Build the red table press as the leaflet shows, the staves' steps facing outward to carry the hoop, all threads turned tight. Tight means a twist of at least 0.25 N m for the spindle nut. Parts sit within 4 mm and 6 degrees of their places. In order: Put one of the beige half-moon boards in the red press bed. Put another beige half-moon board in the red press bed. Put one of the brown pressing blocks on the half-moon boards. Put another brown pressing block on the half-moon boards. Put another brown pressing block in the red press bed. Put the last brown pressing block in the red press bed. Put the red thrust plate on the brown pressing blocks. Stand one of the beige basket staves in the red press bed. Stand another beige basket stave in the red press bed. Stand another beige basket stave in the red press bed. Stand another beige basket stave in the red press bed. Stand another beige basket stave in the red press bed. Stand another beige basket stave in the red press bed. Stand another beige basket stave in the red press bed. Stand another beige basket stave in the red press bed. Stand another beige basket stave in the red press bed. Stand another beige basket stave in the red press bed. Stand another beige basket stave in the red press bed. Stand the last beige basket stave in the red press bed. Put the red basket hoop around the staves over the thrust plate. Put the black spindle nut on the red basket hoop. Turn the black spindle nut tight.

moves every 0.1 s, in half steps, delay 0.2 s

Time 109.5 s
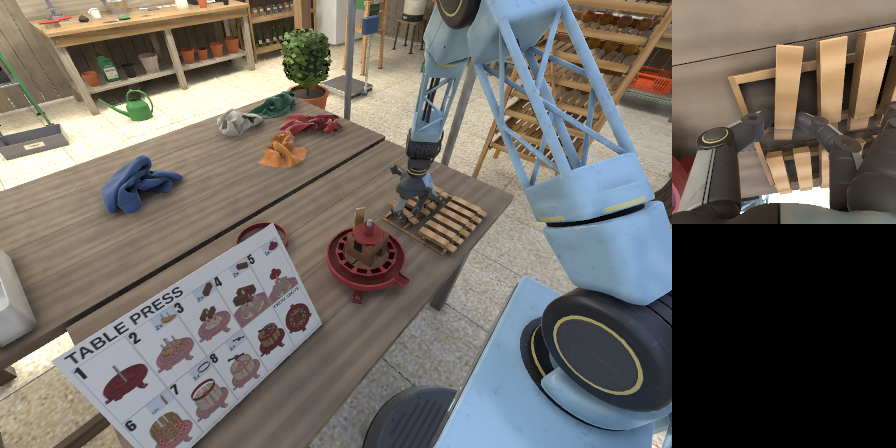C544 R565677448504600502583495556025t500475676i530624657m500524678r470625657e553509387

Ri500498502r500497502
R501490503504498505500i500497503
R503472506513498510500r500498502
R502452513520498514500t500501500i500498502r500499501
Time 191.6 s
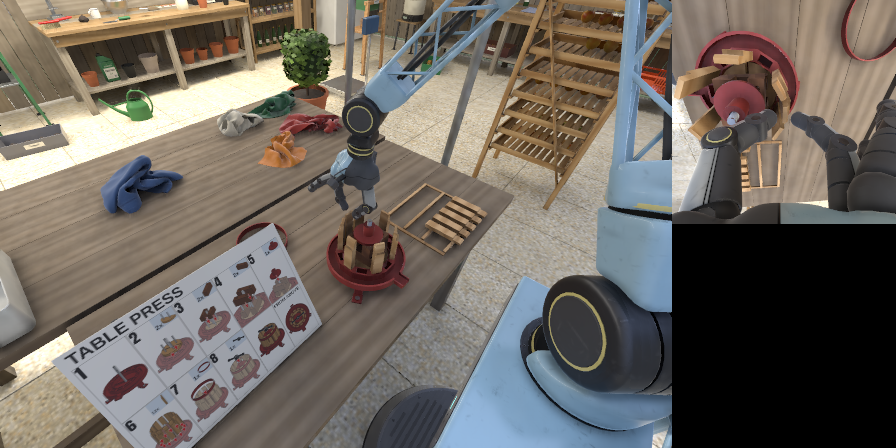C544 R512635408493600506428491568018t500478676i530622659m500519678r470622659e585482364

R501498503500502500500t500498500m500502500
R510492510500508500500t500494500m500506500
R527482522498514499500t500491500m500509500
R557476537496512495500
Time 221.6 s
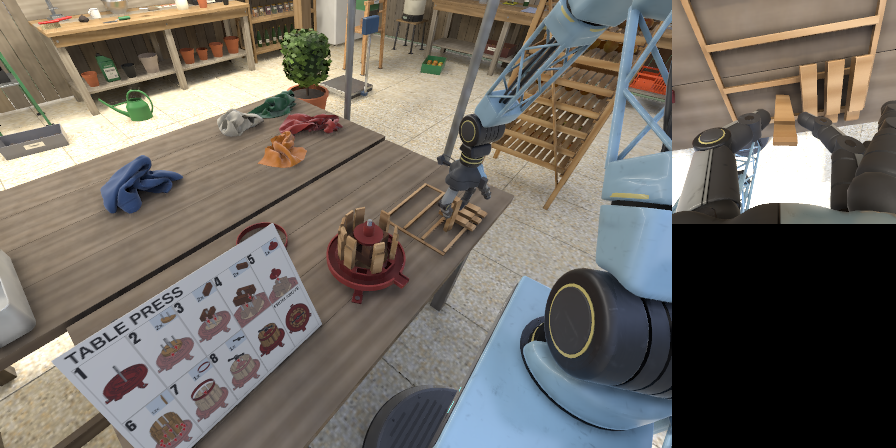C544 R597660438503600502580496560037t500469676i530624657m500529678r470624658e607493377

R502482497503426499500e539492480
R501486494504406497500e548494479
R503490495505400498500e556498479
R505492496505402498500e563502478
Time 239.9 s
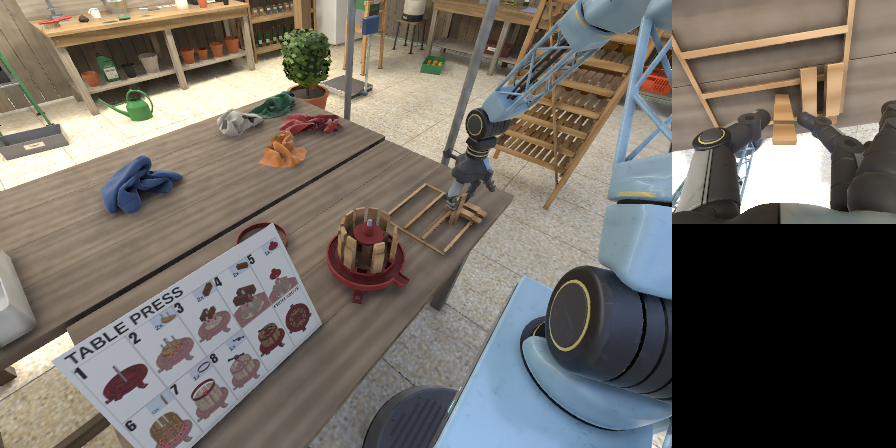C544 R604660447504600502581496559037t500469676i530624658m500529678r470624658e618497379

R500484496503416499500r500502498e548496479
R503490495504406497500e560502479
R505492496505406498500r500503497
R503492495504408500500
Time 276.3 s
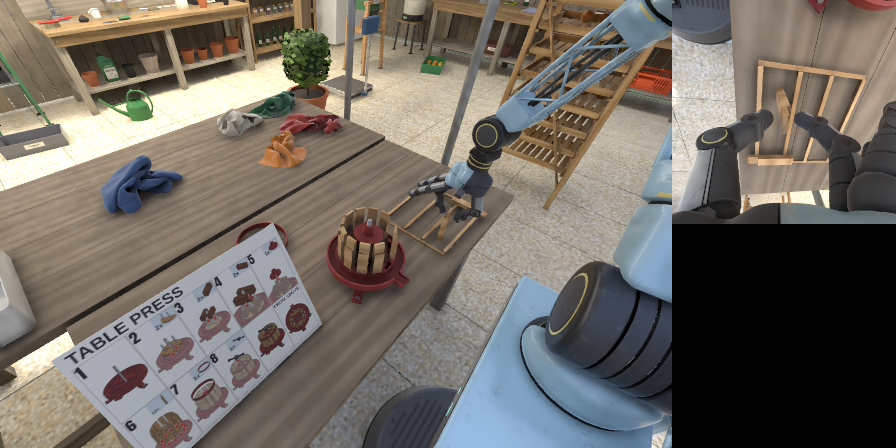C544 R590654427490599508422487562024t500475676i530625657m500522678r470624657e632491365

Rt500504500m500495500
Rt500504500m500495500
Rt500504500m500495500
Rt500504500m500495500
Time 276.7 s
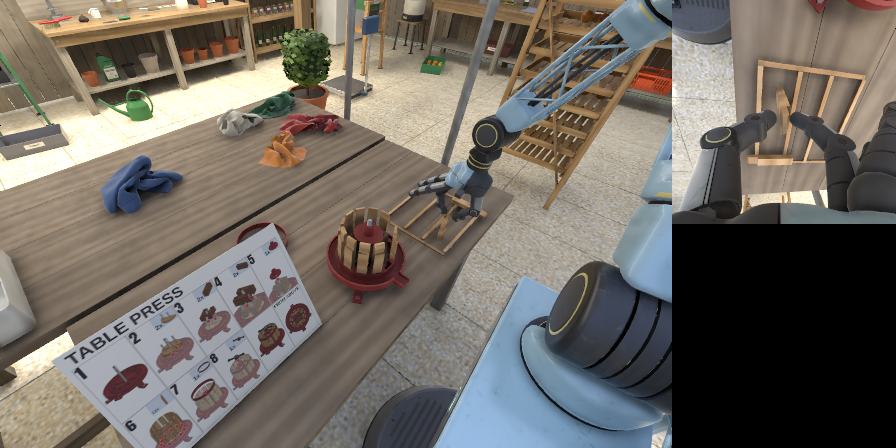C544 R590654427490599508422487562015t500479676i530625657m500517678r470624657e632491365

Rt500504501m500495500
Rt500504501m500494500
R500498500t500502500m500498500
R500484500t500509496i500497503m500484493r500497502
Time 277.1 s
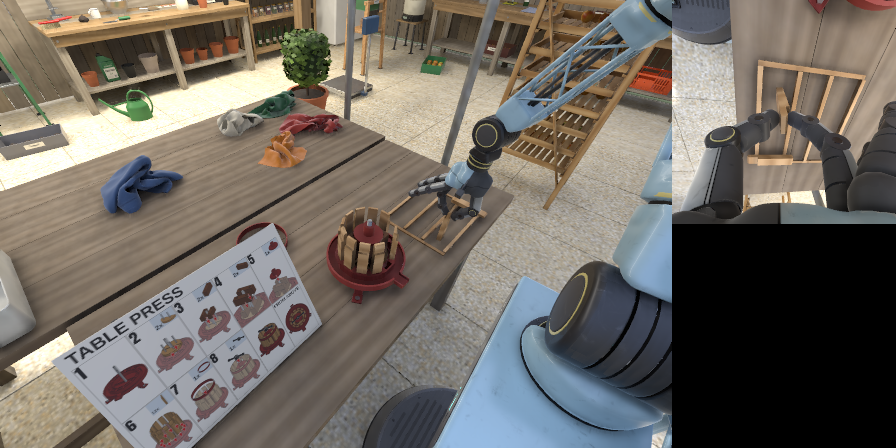C544 R590654427490599508422487562006t500483676i530625657m500512679r470624657e632491365

R497466501498504499500t500519490i500493506m500470482r500494505
R489452496497522496500t500527485i500493506m500460473r500493506
R475450491494544494500i500492506m500461475r500492506
R461456487492564493500i500492506m500460475r500492506
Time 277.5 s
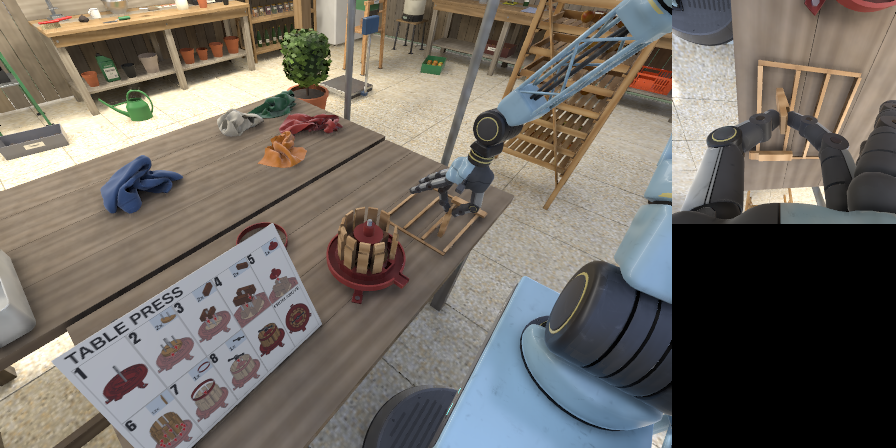C544 R589648427492599508427489567002t500485675i530619662m500510678r470619661e629487360

R457466483490576494500i500492506r500492506
R448470475489580496500t500525487i500492505r500492505e423474486
R440470468492582498500i500492505r500492505e430474481
R433468460494584499500i500492505r500492505e432472471
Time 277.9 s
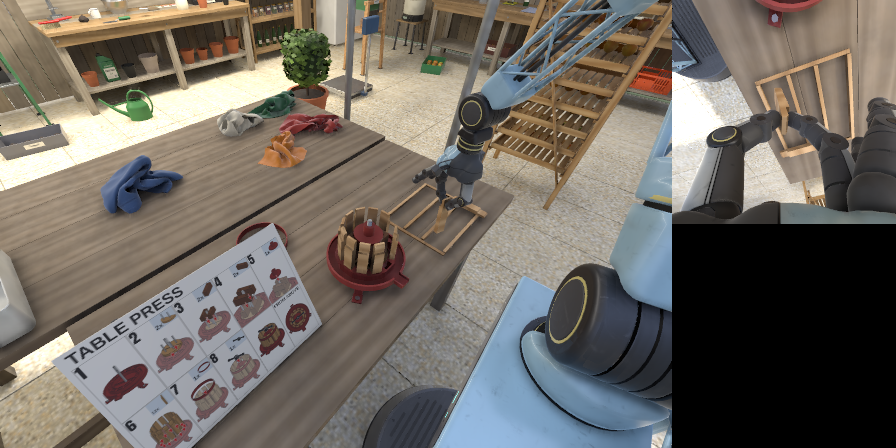C544 R580639422499600503472497596002t500485675i530610668m500510678r470610669e611479356

R430464454496582500500i500492505r500492505e432470457
R430462449498580499500e438470447
R439466457503576499500
R455472466504572497500
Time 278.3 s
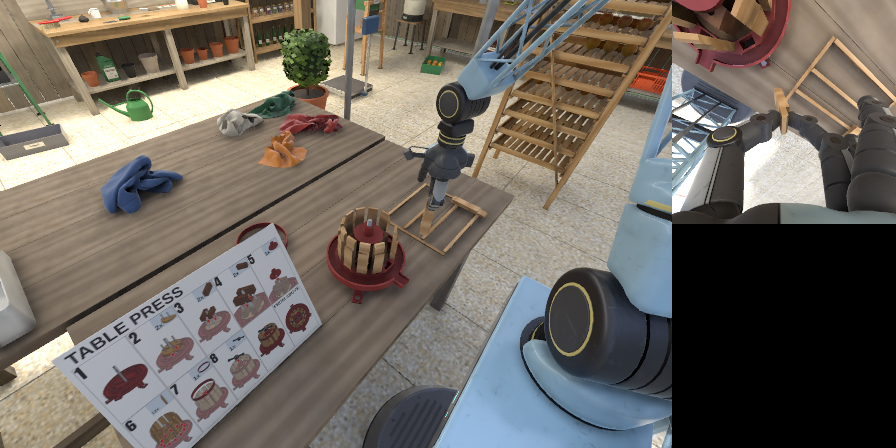C544 R565632413501600501534499594002t500485675i530601674m500510678r470600674e596472347

R464478475504568497500
R467486481505564496500
R469494485506560494500
R470500488505558491500
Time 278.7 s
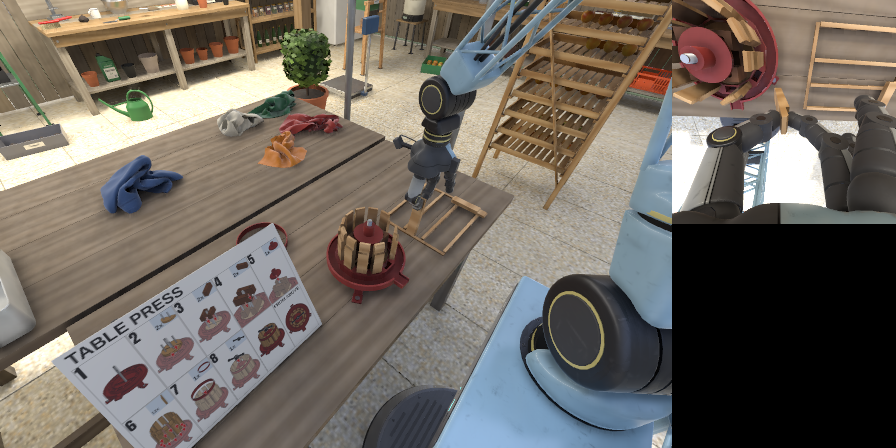C544 R556627406504600503576495564002t500485675i530599675m500510678r470599675e587469338

R467514489505550491500
R462528490504538493500e468514528
R468530491502520497500e476514530
R480524495500506500500
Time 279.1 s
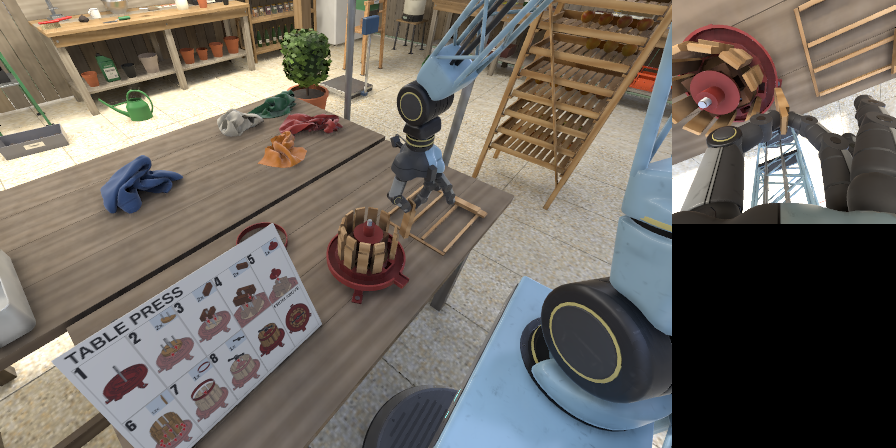C544 R549630404511599504594488532002t500485675i530599675m500510678r470599675e579470340

R490514497
R497506498500500500500
hold
hold
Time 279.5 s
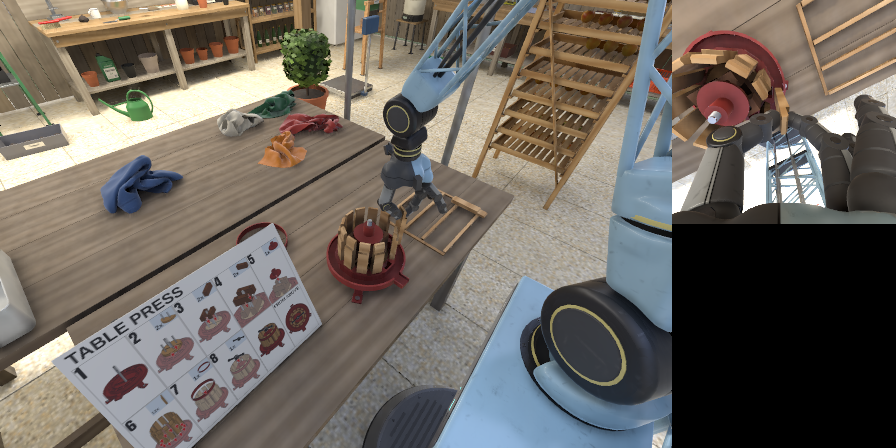C544 R546633403512599504595488529002t500485675i530599675m500510678r470599675e576471344

R500500500
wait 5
R494500499500502500500
R486502497
R482502495499500497500
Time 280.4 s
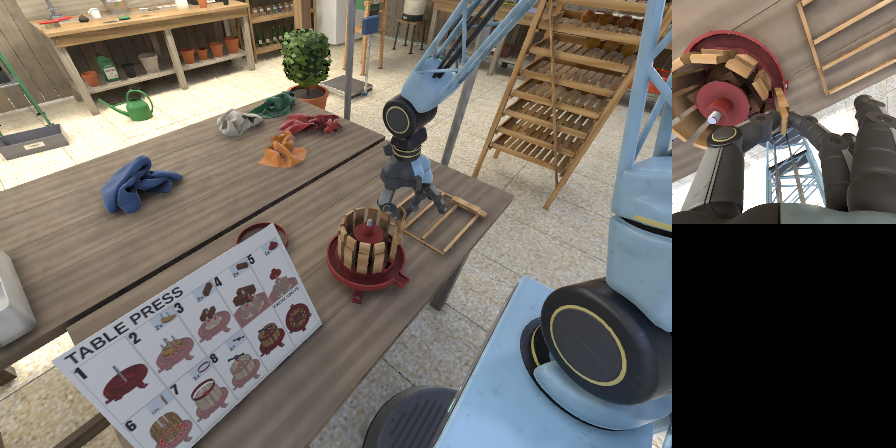C544 R546633403512599504595488529002t500485675i530599675m500510678r470599675e576472344

R484502496
R486502497499500497500
R488502498
hold
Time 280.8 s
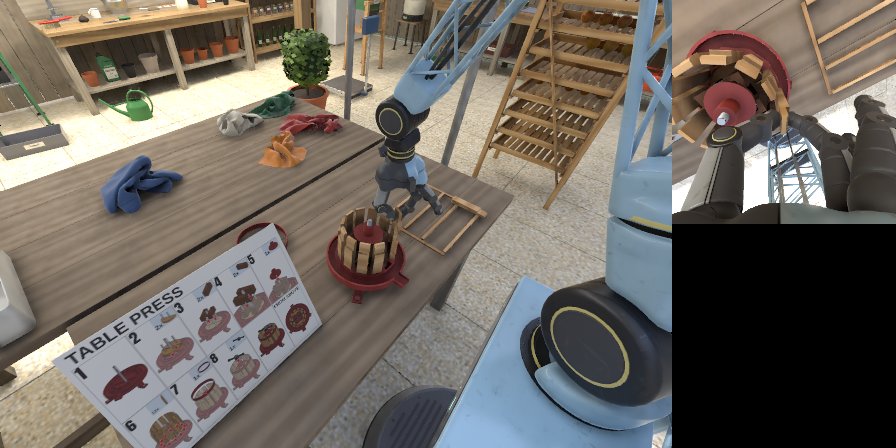C544 R542634402513599503595486528002t500485675i530599675m500510678r470599675e573472345

R497500498
R498502499
R498504499
R498504499
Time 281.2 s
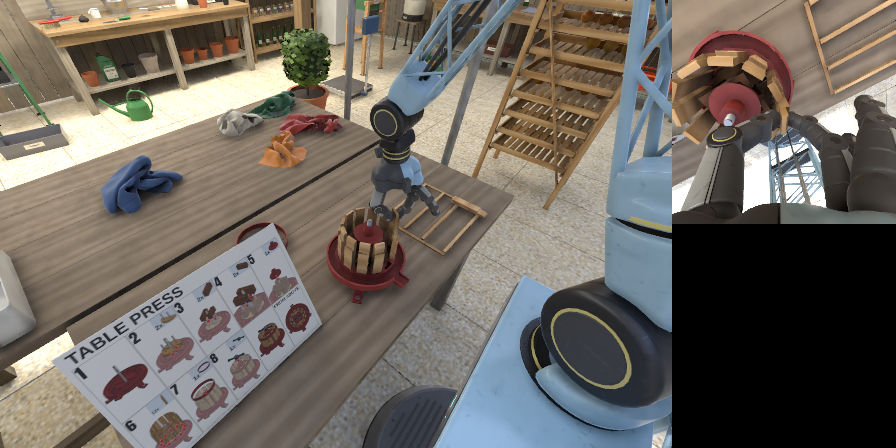C544 R541634402514599503595486528002t500485675i530599675m500510678r470599675e572473345

R500504500
R500506500
R500508500
R500510500
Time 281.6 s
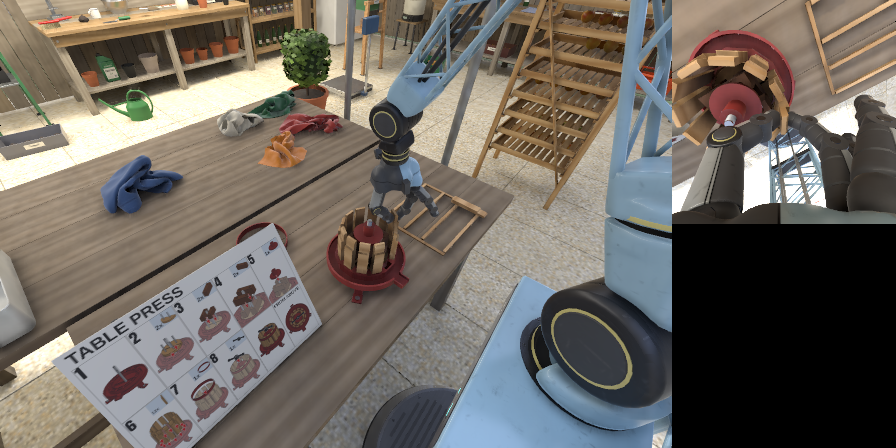C544 R541636402514599503595486528002t500485675i530599675m500510678r470599675e572473346

R500510500
R500506500
hold
hold
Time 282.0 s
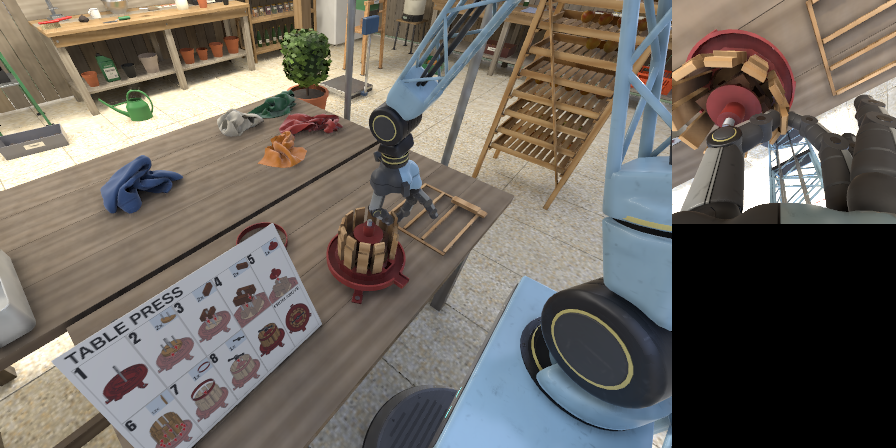C544 R541638402514599503595486528002t500485675i530599675m500510678r470599675e571474347

R500506500501500503500
R500514500500500504500
R503516499499500506500
R502514501500500509500
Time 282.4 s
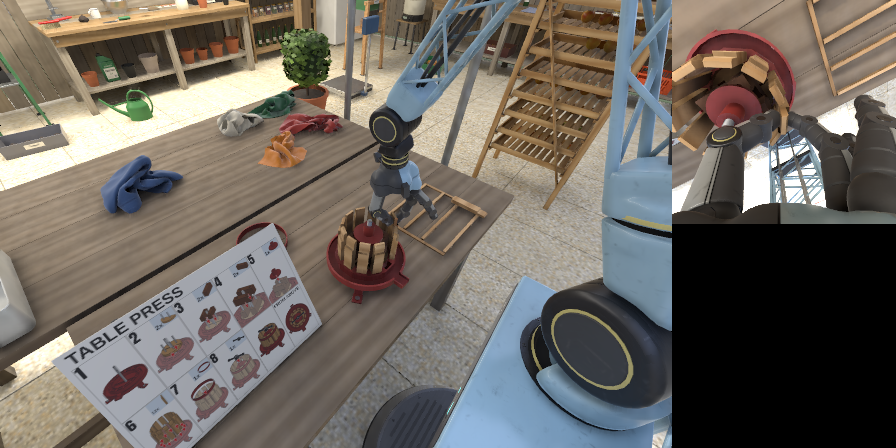C544 R541639402513599503595487528002t500485675i530599675m500510678r470599675e571474348

R500512500
R498510499
hold
hold
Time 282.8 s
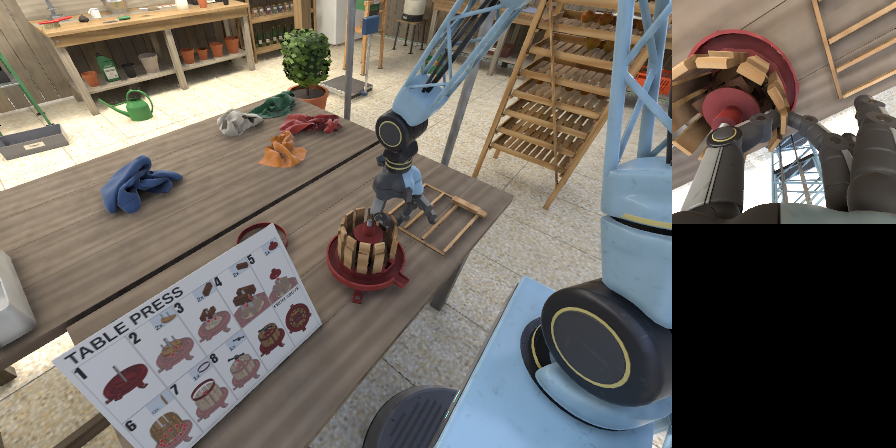C544 R541641402509600503595490528002t500485675i530599675m500510678r470599675e572475350

hold
Rt500513494m500478489
R498498499t500499500m500499500
Rm500501500
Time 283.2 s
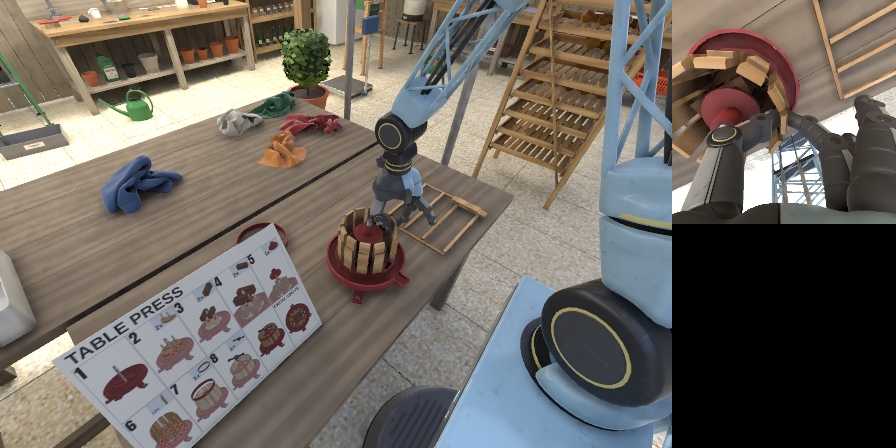C544 R541642402509600503595490528002t500485675i530599675m500510678r470599675e572475350

hold
Rt500500499m500501500
hold
R500492500t500495500i500502499m500504500r500502499
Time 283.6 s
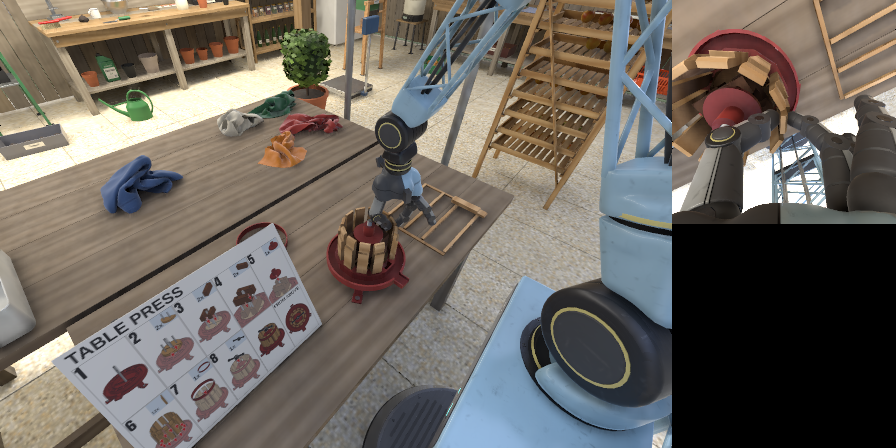C544 R541642402509600503596491528007t500482675i530599675m500513678r470599675e572475350

R500484500t500493500i500513492m500508499r500513492
R502472501t500494501i500514491r500515491
R502464501t500498501i500513491m500504500r500514490
R500474500t500501501i500512491r500511491
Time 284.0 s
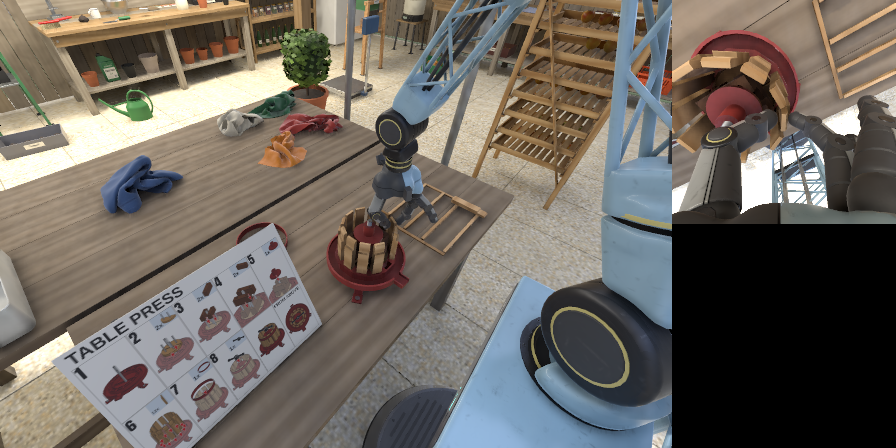C544 R541638402509600503596491528018t500477675i530609669m500519678r470609669e573474347

Rt500502500i500511491r500505495
R500500500i500508493m500499500r500507494
Ri500505496
hold
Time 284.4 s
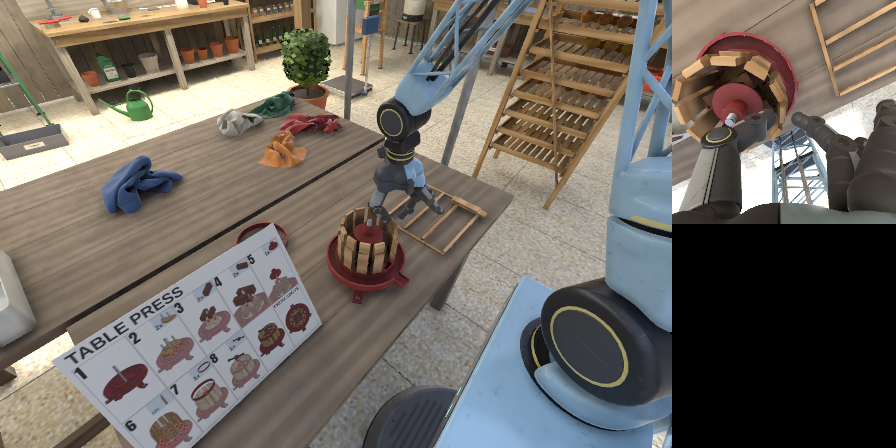C544 R541635402509600503596491528019t500478676i530622659m500520678r470614666e575472345

Ri500501499
R501498503t500498500m500502500r500505496
R506484510499496502500t500495500m500506500
R515468522499494502500t500491500i500504497m500509500r500506495e527492488
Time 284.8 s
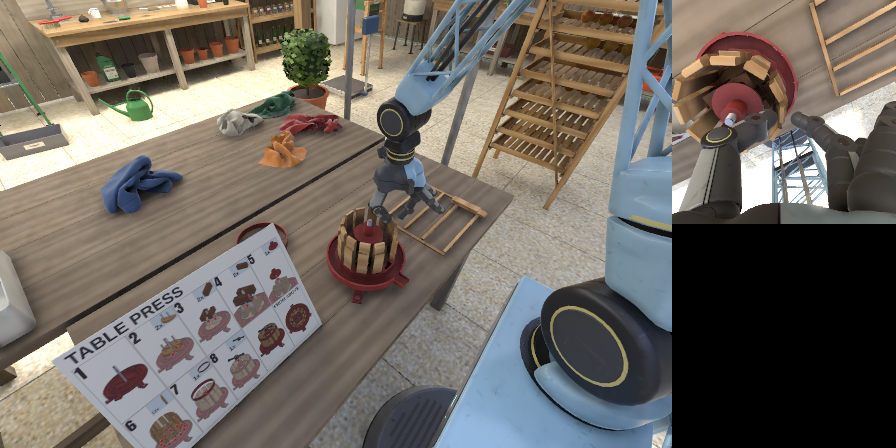C544 R541635402509600503596491528019t500478676i530622659m500520678r470616665e575472345

R544462543500494500500t500493500i500503497e537494491
R572466564500494500500i500503497r500505496
R591486574500492500500r500505496
R605510575500488500500r500505496
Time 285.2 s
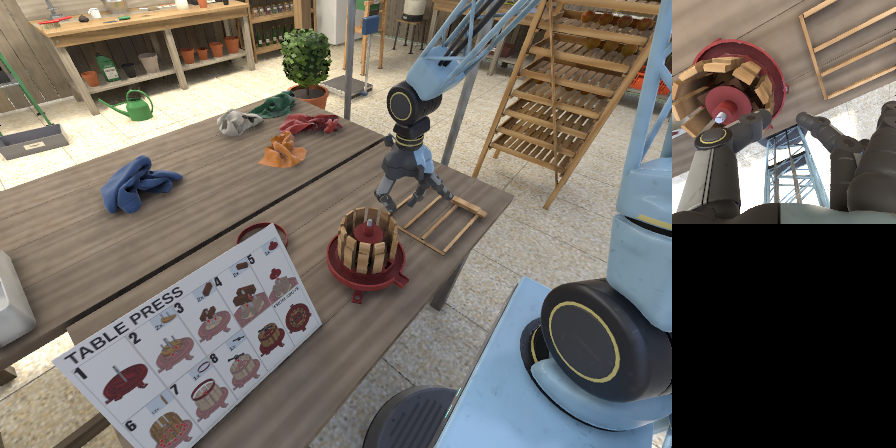C544 R550628411508600503594492533035t500470676i530624657m500528678r470620661e582471343

R609528571499484502500
R613538564499482502500e556526555
R614548555500480500500e560530557
R612558549502480501500e559536558
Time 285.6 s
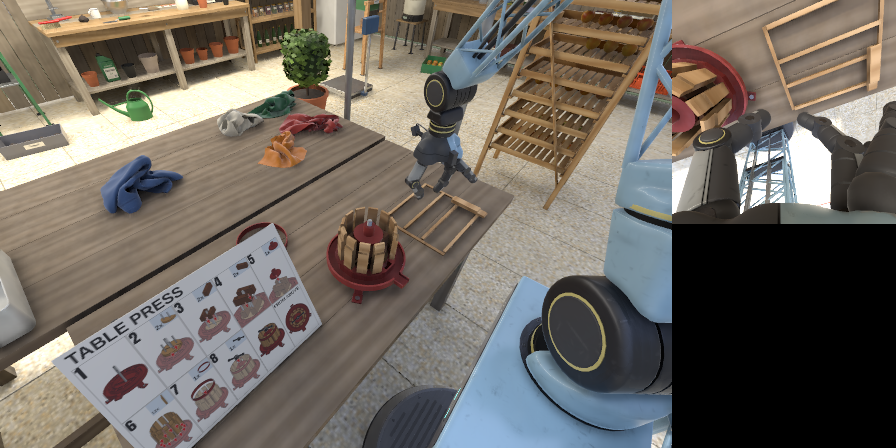C544 R576634428506600502589494545036t500470676i530625657m500529678r470624657e592475353

R607564546502478501500e563540559
R607564546500478500500e568546559
R608558554500478500500e572550556
R605554562502480501500e575554551
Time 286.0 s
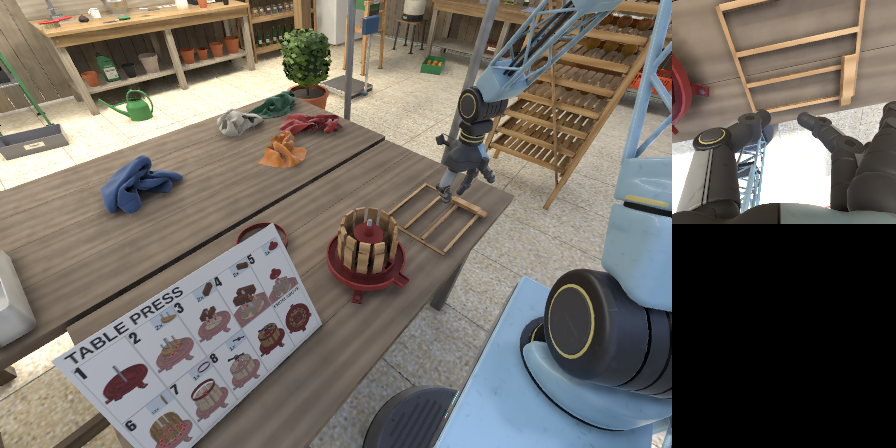C544 R597645437505600503581495558036t500470676i530625657m500529678r470625657e607484366

R603552570502480501500e574560548
R596552570500482500500e571566549
R577558559501486498500e558566548
R553562544501492498500
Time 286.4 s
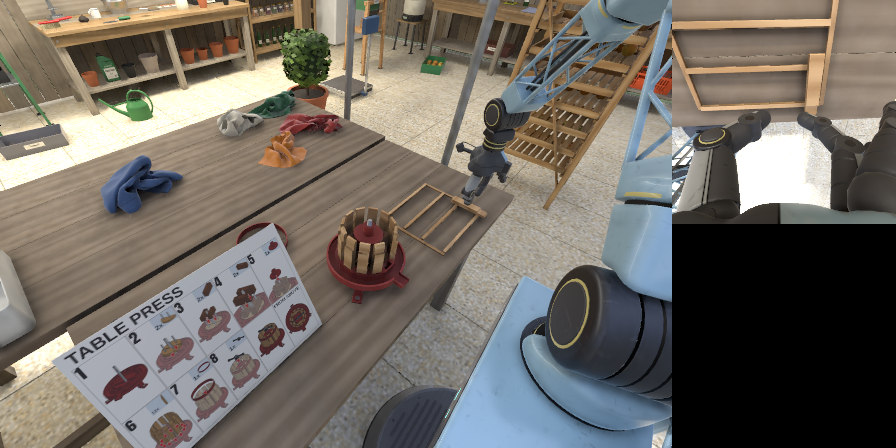C544 R620657452503600503572496570036t500470676i530625657m500529678r470625657e624498377

R526552524503496499500
R507538508
R498520499
hold
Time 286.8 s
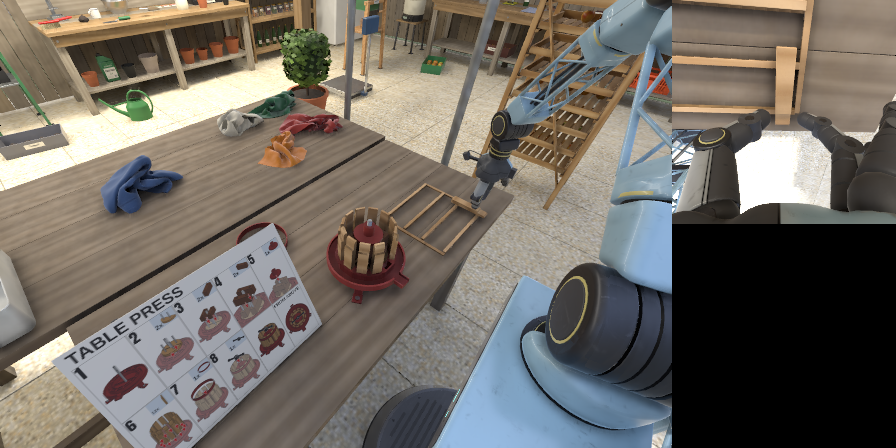C544 R627668458503600503569496573036t500470676i530625657m500529678r470625657e630508385

R498500499
R498500499
hold
hold
